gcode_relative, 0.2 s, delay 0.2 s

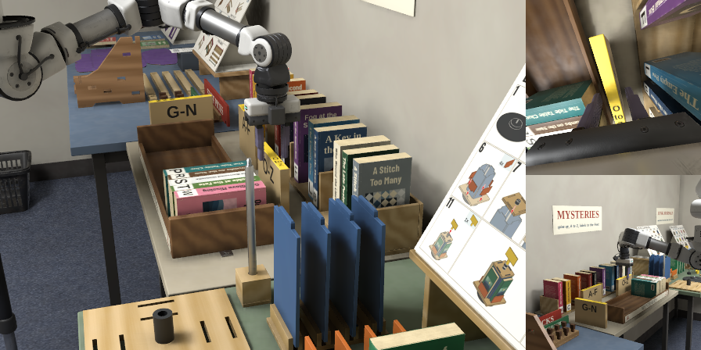R 759 -155 120, -1 0 -100, 100 -3 -1, 42. Base. Camera 355 -1510 630, 25 89 -37, 96 -28 -2

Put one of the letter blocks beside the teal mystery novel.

G91 G1 X0.1 Y0.4 Z0.3 A0.0 B-0.2 C0.0 S25.9
